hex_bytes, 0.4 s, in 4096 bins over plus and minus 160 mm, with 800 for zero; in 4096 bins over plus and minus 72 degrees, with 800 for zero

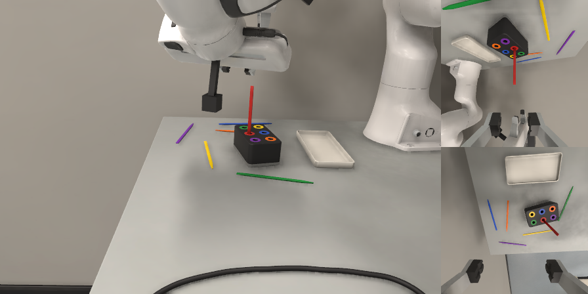R 96 61 838, 0 100 0, -4 0 -100, 80. L 33 114 638, 32 57 75, -92 1 39, 34. Camera 1146, 1 39 92, 100 -3 0

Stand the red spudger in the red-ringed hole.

7FF8048008008007FF0007FB7FE7CC7FF800800939
